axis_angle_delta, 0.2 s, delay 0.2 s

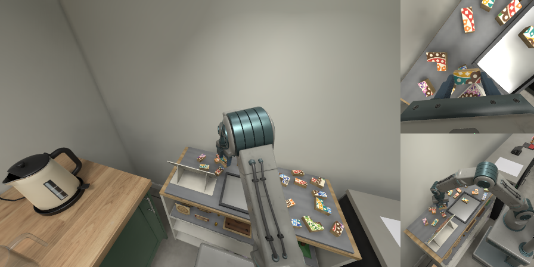R 574 194 924, 5 -6 -100, -70 -72 0, 58. Base. Camera 7 174 1555, 75 22 -62, 28 -96 0

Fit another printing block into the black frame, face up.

position: -3.5 -10.6 0.0; rotation: -0.06 -0.03 -1.00 31.4; gripper: 4.8
base: 0.0 0.0 0.0
